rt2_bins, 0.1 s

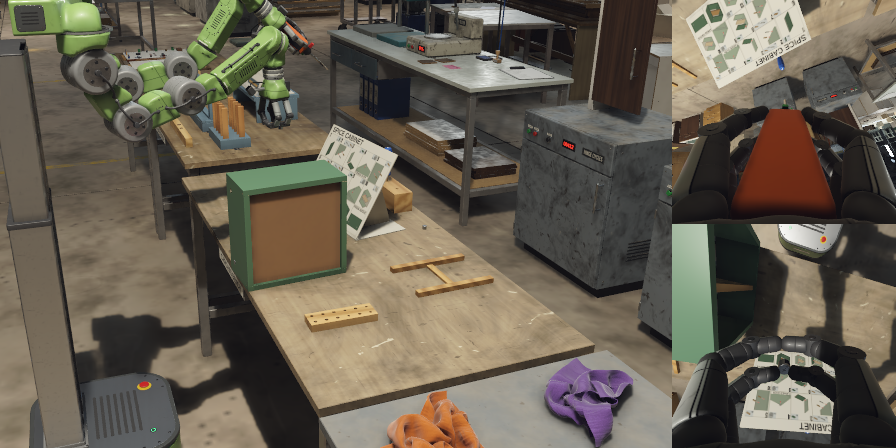R 599 -39 377, 1 -1 -100, -29 96 -1, 0, tips 19 -8 130, 18 5 130, -18 12 131, -18 -12 130. L 751 196 577, 72 0 -70, 24 94 24, 34, tips 19 26 146, 18 -24 146, -18 -25 146, -18 26 146. Base. Camera 34 -2183 988, 31 87 -39, 94 -33 0

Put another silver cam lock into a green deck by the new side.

0 128 128 128 128 128 128 255 128 128 128 128 128 128 128 128 128 128 128 128 128 128 128 128 128 128 216 128 128 128 128 128 128 128 128 128 128 128 128 119 106 128
